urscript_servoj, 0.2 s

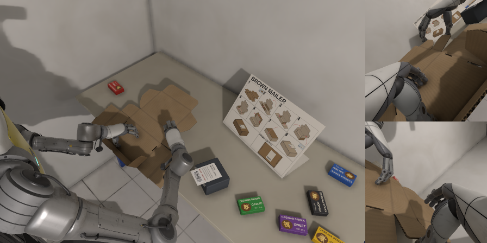R joints 31 29 -60 73 -10 19 37, 651 6 933, 44 54 -72, 18 73 66, 85, tips 10 0 133, 25 101 135, 6 101 135, -11 102 131. L joints -5 27 -44 110 -27 -51 52, 490 165 872, 29 3 -96, -95 16 -28, 83, tips 10 -1 135, 25 -101 135, 6 -101 135, -11 -102 131. Torso joints 902. Base. Camera 193 -644 1890, 43 53 -73, 77 -64 -1
servoj([0.5421, 0.5023, -1.0551, 1.2692, -0.1762, 0.3287, 0.6496]) # right
rq_move(45) # right
set_thumb([0.010, 0.000, 0.133]) # right
set_index([0.025, 0.101, 0.135]) # right
set_middle([0.006, 0.101, 0.135]) # right
set_ring([-0.011, 0.102, 0.131]) # right
servoj([-0.0832, 0.4688, -0.7679, 1.9249, -0.4707, -0.8862, 0.9077]) # left
rq_move(50) # left
set_thumb([0.010, -0.001, 0.135]) # left
set_index([0.025, -0.101, 0.135]) # left
set_middle([0.006, -0.101, 0.135]) # left
set_ring([-0.011, -0.102, 0.131]) # left
set_torso([0.902])
set_base([0.000, 0.000, 0.0000])

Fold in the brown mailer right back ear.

servoj([0.6494, 0.5674, -1.1836, 1.3304, -0.1896, 0.2972, 0.7565]) # right
rq_move(47) # right
set_thumb([0.010, 0.001, 0.134]) # right
servoj([-0.0729, 0.4748, -0.7681, 1.9230, -0.4371, -0.8933, 0.9029]) # left
rq_move(43) # left
set_thumb([0.011, 0.001, 0.134]) # left
set_middle([0.006, -0.101, 0.136]) # left
set_base([0.000, 0.000, 0.0003])
